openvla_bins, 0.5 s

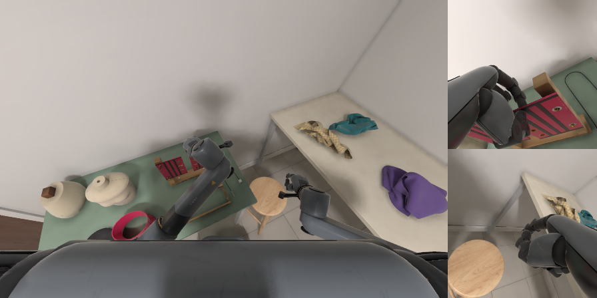R 295 183 683, 0 57 82, 31 -78 54, 0, tips 35 77 95, 29 110 121, 6 40 65, -13 38 59. L -111 21 650, -6 48 88, 61 71 -34, 0, tips 17 -36 107, 24 -50 109, 6 -45 63, -13 -42 57. Head 0 56. Camera 1576, 0 -56 -83

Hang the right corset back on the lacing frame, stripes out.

128 128 128 128 128 128 0 128 128 128 128 128 128 128 128 128 128 128 128 125 123 133 135 126 129 0 128 128 128 128 128 128 128 128 128 128 128 128 128 128
